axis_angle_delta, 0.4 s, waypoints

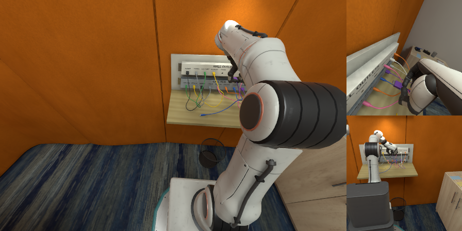R 632 -164 1045, 19 -4 -98, -5 -100 3, 0, tips 24 56 155, 27 76 157, 9 62 98, -14 59 87, -30 57 78. Base. Camera 20 161 1418, 67 4 -74, 7 -100 0

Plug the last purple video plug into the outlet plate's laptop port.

position: 1.1 -0.2 -1.0; rotation: -0.98 -0.02 0.18 0.2; thumb: 0.0 0.3 -0.1; index: 0.1 -0.4 -0.2; middle: 0.0 0.0 0.0; ring: 0.0 0.0 0.0; little: 0.1 0.0 0.0
base: 0.0 0.0 0.0
